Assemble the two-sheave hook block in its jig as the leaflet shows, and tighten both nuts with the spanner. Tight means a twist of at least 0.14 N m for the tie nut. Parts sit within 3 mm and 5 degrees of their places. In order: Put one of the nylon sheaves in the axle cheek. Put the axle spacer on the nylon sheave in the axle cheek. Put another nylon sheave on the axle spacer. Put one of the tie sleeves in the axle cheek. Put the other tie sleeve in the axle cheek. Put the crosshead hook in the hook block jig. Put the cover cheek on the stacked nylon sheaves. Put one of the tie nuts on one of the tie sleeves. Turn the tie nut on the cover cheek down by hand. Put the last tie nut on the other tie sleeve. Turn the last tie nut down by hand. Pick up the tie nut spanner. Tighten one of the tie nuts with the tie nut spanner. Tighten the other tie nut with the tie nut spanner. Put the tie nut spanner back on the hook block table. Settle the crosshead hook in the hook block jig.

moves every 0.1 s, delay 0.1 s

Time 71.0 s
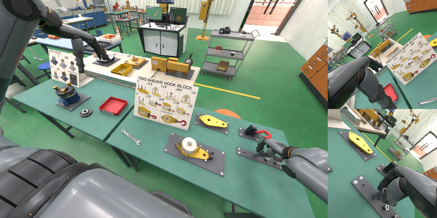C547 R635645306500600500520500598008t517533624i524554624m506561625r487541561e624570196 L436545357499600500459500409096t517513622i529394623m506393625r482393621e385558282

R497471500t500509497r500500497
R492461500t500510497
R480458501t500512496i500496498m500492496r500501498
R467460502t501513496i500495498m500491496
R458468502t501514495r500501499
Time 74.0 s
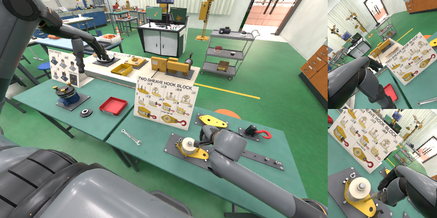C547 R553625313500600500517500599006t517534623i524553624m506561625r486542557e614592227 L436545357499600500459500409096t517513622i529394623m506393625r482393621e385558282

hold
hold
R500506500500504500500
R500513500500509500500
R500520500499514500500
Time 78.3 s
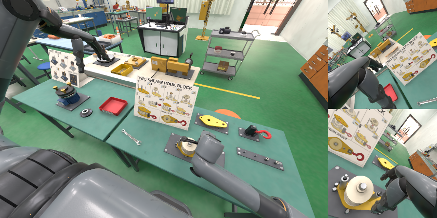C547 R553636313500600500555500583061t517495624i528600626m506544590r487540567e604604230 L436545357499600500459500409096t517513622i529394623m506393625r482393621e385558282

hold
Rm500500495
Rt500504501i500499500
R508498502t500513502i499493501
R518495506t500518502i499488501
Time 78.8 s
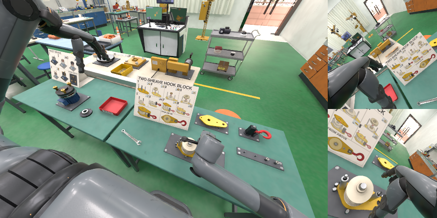C547 R553636313500600500555500584067t517489622i529602625m506544575r487540567e604603230 L436545357499600500459500409096t517513622i529394623m506393625r482393621e385558282

R531493510500500501500t500515501i499491500
R541492514501500502500t500512500i499494498e520483487
R548493515t500506500i499495499e521480485
R550496516501500502500t500506500i499491500e519481485
R550499516502500502500t500505500i500499500e516483486
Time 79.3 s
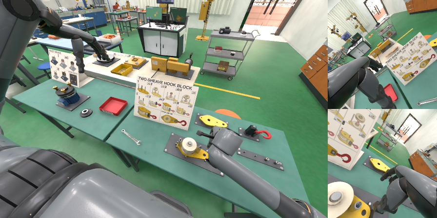C547 R573632319498600501555500584041t517509624i527588625m506544575r487540567e613595223 L436545357499600500459500409096t517513622i529394623m506393625r482393621e385558282

R550500517t500499500i500501500
R550500517501499501500t500501500i500497500
R550500517501499502500i500496500
R550500516502500502500
R550500516502500502500t500499500i500500499
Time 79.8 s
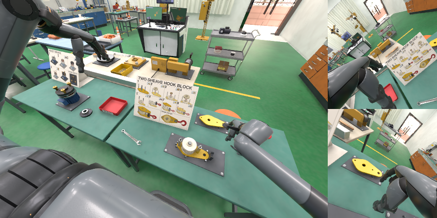C547 R600632328494600503554501584035t517512624i527583625m506544575r487540567e619587219 L436545357499600500459500409096t517513622i529394623m506393625r482393621e385558282

R549500516t500506499i499494499m500500499r500500499
R550500517502500501500t500501500i500498500m500500499r500500501e505488506
R550500517502500502500t500504500i499495500r500500499
R550502516t500498500i500501500m500500501r500500501
R548505516502500501500i500501500m500500501
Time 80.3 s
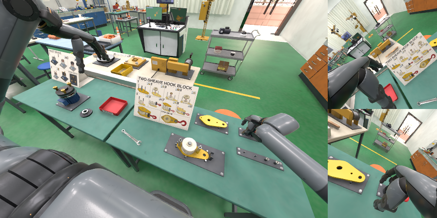C547 R626632336490599505554501584030t517515624i526578625m506544574r487540566e621582223 L436545357499600501459500409096t517513622i529394623m506393625r482393621e385558282

R545508516502500501500
R537508513501500501500
R526507509
R514504504501500500500
hold
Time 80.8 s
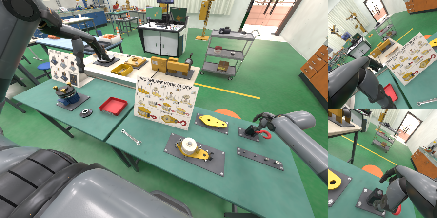C547 R646635343488599507554501584033t517513623i527580625m506544575r487540567e620581230 L436545357499600500459500409096t517513622i529394623m506393625r482393621e385558281

hold
hold
R500512499
R500523497
R500527497
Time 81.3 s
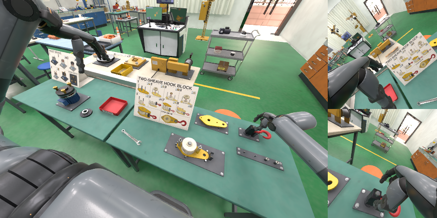C547 R646639343488599507554500584033t517513623i527580625m506544575r487540567e620583230 L436545357499600500459500409096t517513622i529394623m506393625r482393621e385558282

R500524498
R499521499
R500517500
R499510500
R500504500
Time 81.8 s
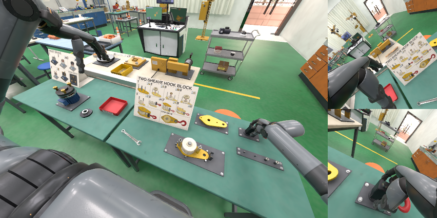C547 R646650342488599508554500584033t517513623i527580625m506544575r487540567e617587231 L436545357499600500459500409096t517513622i529394623m506393625r482393621e385558282

hold
hold
Rt500503500i500497500
Rt500505500i500495500
hold
Rt500504500i500495500
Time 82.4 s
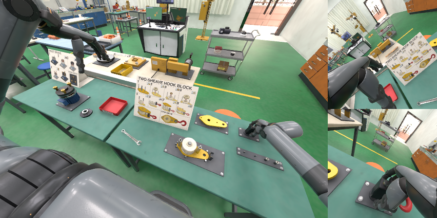C547 R647651342488599508554500584028t517516623i526577625m506544575r487540567e617587231 L436545357499600500459500409096t517513622i529394623m506393625r482393621e385558282

Rt500504500i500495500
Ri500495500
Rt500503500i500495500
Rt500504500i500495500
Ri500495500
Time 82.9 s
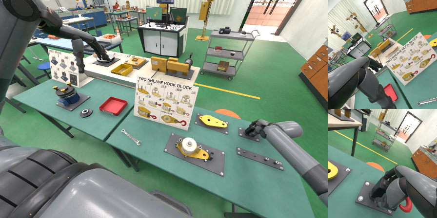C547 R647651342488599508554500584020t517520623i526570625m506544575r487540567e617587231 L436545357499600500459500409096t517513622i529394623m506393625r482393621e385558282

Rt500504500i500495500
Rt500504500i500500499
Rt500504500i500501500
Rt500506499i499491498m500500499r500500499
Rt502521494i498476492m500500497r500500497
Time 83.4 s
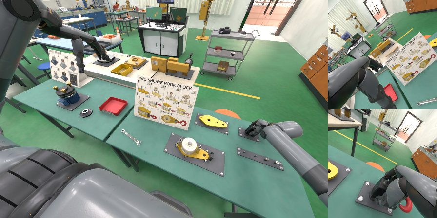C547 R647650342488599508554500584014t517525624i525567625m506544575r487540567e617587231 L436545357499600500459500409096t517513622i529394623m506393625r482393621e385558282

Rt503528491i498470488
Rt504528490m500500497r500500497
Rt504531489i497471487m500500497r500500497
Rt505534486i497468484m500500497r500500497
Rt506537484i497464481m500500497r500500497
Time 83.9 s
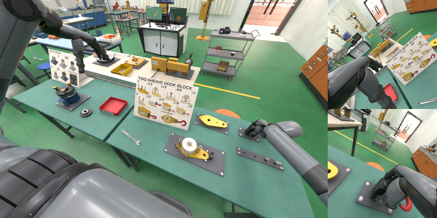C547 R646651342488599508554500584012t515526623i525564625m506544571r487540562e617587231 L436545357499600500459500409096t517513622i529394623m506393625r482393621e385558282

Rt507539483i497463480m500500497r500500497
R500498500m500500497
R500494500m500500497r500501497
R499489500
R493482497m500500497
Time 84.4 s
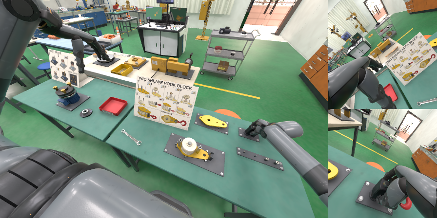C547 R646650341488599507554500584012t514526623i525564625m506545568r487541558e617587230 L436545357499600500459500409096t517513622i529394623m506393625r482393621e385558281

R485477493r500501499e508492487
R471481486
R459486481499500498500t510539483m500500497r500501499
R452491478
R451491479499500498500
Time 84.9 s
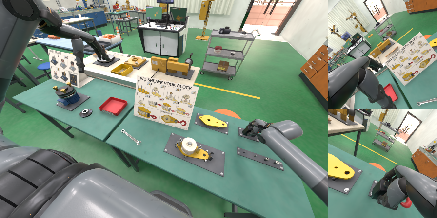C547 R630642335489599507554500584012t513526623i525564625m506546565r486542557e619586220 L436545357499600500459500409096t517513622i529394623m506393625r482393621e385558282

R451493478
R451492478499500499500t511539483r500501500
R451493478499500499500e497505487
R451492478499500499500e496506491
R451493478e495508493
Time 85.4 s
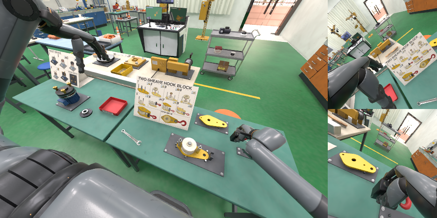C547 R604640323491599506554500584012t515526623i525564625m506545565r486543557e617590211 L436545357499600500459500409096t517513622i529394623m506393625r482393621e385558282

R451493478499500499500e493510496
R451493479499500498500e492511499
R451493479e491513501
R451493478499500499500e489515503
R453494479498500499500e488516505
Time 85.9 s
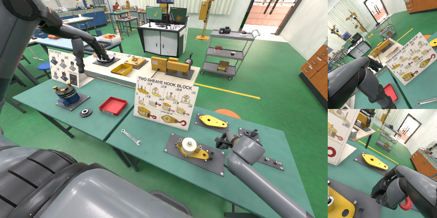C547 R578638312493600505554500584012t515526623i525564625m506545564r486543557e613596210 L436545357499600500459500409096t517513622i529394623m506393625r482393621e385558282

R462498483e488514506
R472504488e490511504
R484510493499499499500e493508501
R494513497e496504500
R499509499e499502499
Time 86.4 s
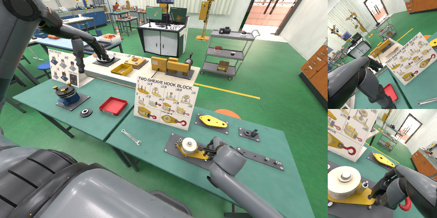C547 R565642307494600504554500584012t516526623i525564625m506545564r486543557e608602211 L436545357499600500459500409096t517513622i529394623m506393625r482393621e385558282

hold
R500498500
R500497500500500499500
R500499500
R501504500501501499500
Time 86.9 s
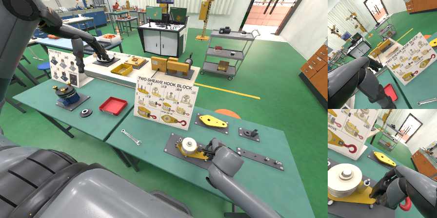C547 R565643307494600504554500584012t516526623i525564625m506545564r486543557e608602210 L436545357499600500459500409096t517513622i529394623m506393625r482393621e385558282

R501510501
R500512500501500500500t509540482
R500510500
R500507499
R500504500
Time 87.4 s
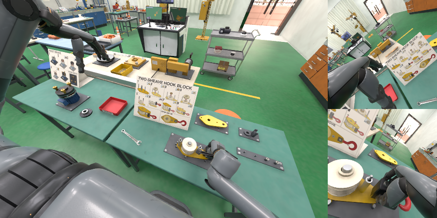C547 R565649307493600505554499584012t516526623i525564625m506545564r486543557e606603209 L436545357499600500459500409096t517513622i529394623m506393625r482393621e385558282

R499503500
R499503500
R500502499
hold
hold
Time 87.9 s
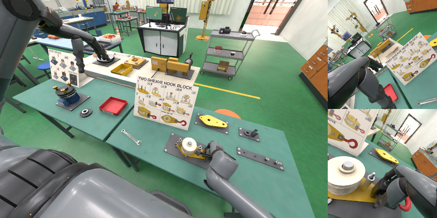C547 R565651307493600505554499584013t516526623i525564625m506545564r486543557e606604208 L436545357499600500459500409096t517513622i529394623m506393625r482393621e385558282

R501499500
R501500500
hold
R500500499
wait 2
R500502499t504521494i498480493
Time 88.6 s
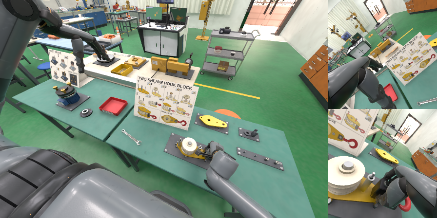C547 R565652307493600505554499584013t516526623i525564625m506545564r486543557e606604209 L436545357499600500459500409096t517513622i529394623m506393625r482393621e385558282

Rt500499500i500499500
Ri500501500
Rt500498500i500501500
Rt500499500i500501500
Rt500498500i500502500
Rt501492500i501508500m500501503r500498504
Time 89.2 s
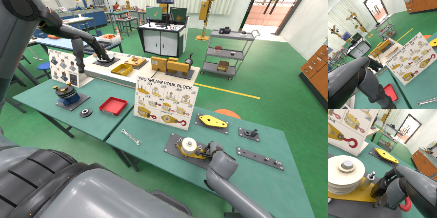C547 R565652307494600505554499584017t516523624i525567625m506545564r486543557e606604208 L436545357499600500459500409096t517513622i529394623m506393625r482393621e385558282

Rt501489500i502515499m500499508r500497506
Rt500492500i501511500m500497509r500498507
R500500501t500496500i501505500m500499510r500499505
Rm500500507r500500504
Rm500501507
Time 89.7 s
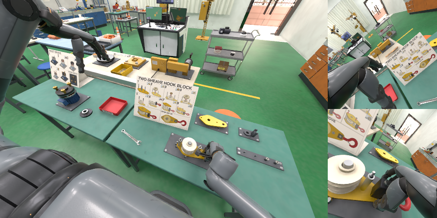C547 R565652307494600505554499584032t517513624i527580625m506543574r487540564e606604209 L436545357499600500459500409096t517513622i529394623m506393625r482393621e385558282

R500497500m500501505r500500502
R502491499t500501500e505495501
R503481499e507493501
R503470499m500500498e507493503
R501463499m500499496e507494506
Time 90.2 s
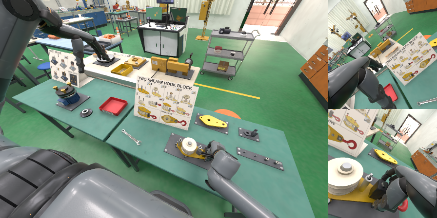C547 R566647307494600505554499584032t517513624i526579625m506545580r487540567e608602209 L436545357499600500459500409096t517513622i529394623m506393625r482393621e385558282

R500460500m500499496e506494509
R500470500m500499497e504496508
R500485500
Rm500500499
hold
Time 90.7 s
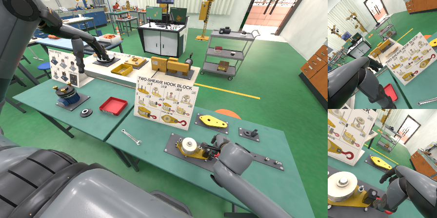C547 R566632307494600505554499584031t517514624i526579625m506543575r487540567e610600212 L436545357499600500459500409096t517513622i529394623m506393625r482393621e385558282

hold
Rt500499500i500501500m500500501
Rt500494501i501508501m500501511
Rt500484501i501514501m500515534
Rt500478499i502522499m500538546
Rt500480497i502520497m500558537
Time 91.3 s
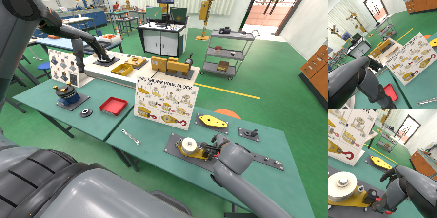C547 R566632307494600505554499584059t517499625i528593626m506555608r487540567e610600212 L436545357499600500459500409096t517513622i529394623m506393625r482393621e385558282

Rm500545517
Rm500527502
Rm500512499
hold
R502499503m500504500
